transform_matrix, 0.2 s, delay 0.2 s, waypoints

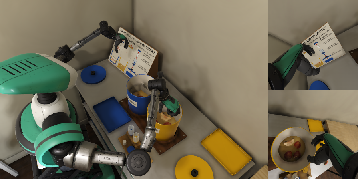R 554 -181 1051, -16 7 -98, 82 -54 -18, 46, tips 15 16 124, 24 77 126, 7 77 125, -10 40 66, -21 39 60. L 538 373 1077, 0 0 -100, -95 -31 0, 60, tips 15 -9 124, 24 -84 125, 6 -84 125, -10 -40 66, -21 -40 59. Base. Camera 154 -632 1898, 28 59 -76, 90 -43 0
right matrix: 0.547 0.821 -0.164 0.554 0.837 -0.543 0.074 -0.181 -0.028 -0.177 -0.984 1.051; gripper: 0.046; thumb: 0.015 0.016 0.124; index: 0.024 0.077 0.126; middle: 0.007 0.077 0.125; ring: -0.010 0.040 0.066; little: -0.021 0.039 0.060
left matrix: 0.308 -0.951 -0.002 0.538 -0.951 -0.308 -0.001 0.373 0.000 0.002 -1.000 1.077; gripper: 0.060; thumb: 0.015 -0.009 0.124; index: 0.024 -0.084 0.125; middle: 0.006 -0.084 0.125; ring: -0.010 -0.040 0.066; little: -0.021 -0.040 0.059
base: 0.000 0.000 0.000

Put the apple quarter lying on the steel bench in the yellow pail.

right matrix: 0.278 0.948 -0.154 0.521 0.960 -0.279 0.022 -0.252 -0.022 -0.154 -0.988 1.045; gripper: 0.050; thumb: 0.015 0.014 0.124; index: 0.024 0.079 0.126; middle: 0.007 0.079 0.125; little: -0.022 0.039 0.059
left matrix: 0.308 -0.951 -0.006 0.537 -0.951 -0.308 0.003 0.373 -0.005 0.004 -1.000 1.078; thumb: 0.015 -0.008 0.124; index: 0.025 -0.083 0.126; middle: 0.006 -0.085 0.125
base: 0.000 0.000 -0.001
